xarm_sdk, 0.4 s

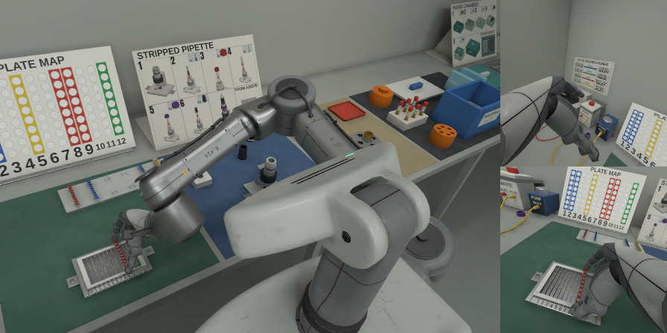R 492 134 38, 0 40 -92, 100 -2 -1, 52, tips 11 4 133, 17 98 136, 7 47 74, -11 45 66. L 476 394 390, 77 -14 -62, -40 -86 -31, 104, tips 9 10 133, 25 -112 135, 6 -113 135, -11 -113 131. Base. Camera -60 221 765, 61 -45 -65, -51 -85 11
right.set_servo_cartesian([492.4, 134.3, 38.1, -179.6, -23.7, 88.5])
right.set_gripper_position(424)
right.move_thumb(11.0, 4.3, 133.5)
right.move_index(16.9, 97.7, 135.6)
right.move_middle(6.6, 46.8, 74.0)
right.move_ring(-10.7, 44.6, 65.6)
left.set_servo_cartesian([475.7, 393.9, 390.1, -153.3, -46.0, -44.9])
left.set_gripper_position(850)
left.move_thumb(8.8, 9.9, 133.1)
left.move_index(24.9, -112.5, 134.8)
left.move_middle(6.5, -112.5, 135.3)
left.move_ring(-11.4, -113.3, 131.3)
base.move(0.0, 0.0, 0.0)

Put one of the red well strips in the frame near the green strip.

right.set_servo_cartesian([492.7, 134.9, 30.9, -179.7, -23.6, 88.4])
right.set_gripper_position(301)
right.move_thumb(11.0, 9.3, 133.9)
right.move_index(17.0, 92.6, 136.1)
right.move_middle(6.6, 46.8, 73.9)
right.move_ring(-10.7, 44.2, 65.9)
left.set_servo_cartesian([475.7, 394.1, 390.1, -153.2, -46.0, -45.0])
base.move(0.3, 0.2, 0.0)
